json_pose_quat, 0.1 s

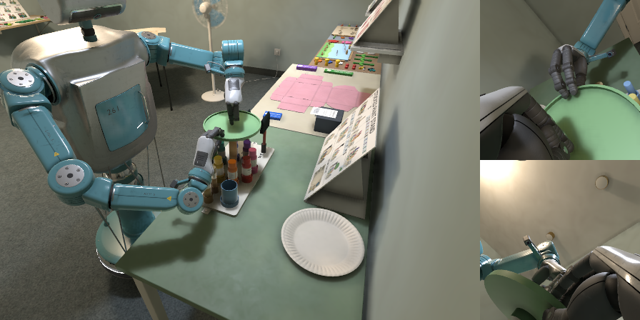R 534 8 970, -5 98 -17, -4 17 99, 8, tips 15 35 124, 21 58 125, 4 57 124. L 535 99 983, 1 -1 -100, -54 84 -1, 0, tips 22 -44 80, 18 -46 124, 6 -43 75. Base. Camera 913 -585 1419, -36 71 -61, 89 45 -1
{"right": {"position": [0.534, 0.008, 0.970], "rotation": [0.006, 0.029, -0.763, -0.645], "gripper": 0.008, "thumb": [0.015, 0.035, 0.124], "index": [0.021, 0.058, 0.125], "middle": [0.004, 0.057, 0.124]}, "left": {"position": [0.535, 0.099, 0.983], "rotation": [0.002, -0.281, 0.960, -0.007], "gripper": 0.000, "thumb": [0.022, -0.044, 0.080], "index": [0.018, -0.046, 0.124], "middle": [0.006, -0.043, 0.075]}, "base": [0.000, 0.000, 0.000]}

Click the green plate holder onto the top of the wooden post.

{"right": {"position": [0.535, 0.008, 0.971], "rotation": [0.007, 0.029, -0.764, -0.645], "gripper": 0.021, "thumb": [0.015, 0.029, 0.124], "index": [0.021, 0.064, 0.125], "middle": [0.004, 0.064, 0.124]}, "left": {"position": [0.534, 0.100, 0.979], "rotation": [-0.001, -0.281, 0.960, -0.001], "index": [0.017, -0.048, 0.125], "middle": [0.006, -0.044, 0.075]}}
